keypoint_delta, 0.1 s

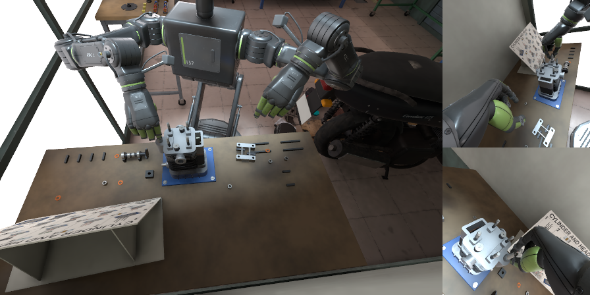R -173 486 364, -1 100 -1, 37 0 -93, 0, tips 12 38 125, 20 55 126, 7 45 70, -10 41 62, -21 40 56. L 125 408 400, -22 97 14, 56 1 83, 17, tips 15 -24 125, 15 -69 125, 6 -43 75, -10 -40 66, -21 -39 60. Base. Camera 1498, 3 83 55, 100 -3 0

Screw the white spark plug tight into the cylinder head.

R501500501499499504503499495t503495500i496505500m500500499r500500500l500500500 L500500500503500504498500497t500499499i500500500m500500500r500500500l500500500 B500500500
